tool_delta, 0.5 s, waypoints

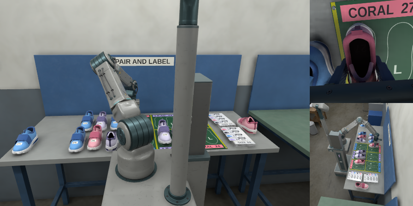R -154 540 1214, -1 100 1, 99 1 10, 51. Base. Camera 585, 0 34 94, 100 -1 0

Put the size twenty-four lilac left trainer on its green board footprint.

R499500511500500500513 B500500500
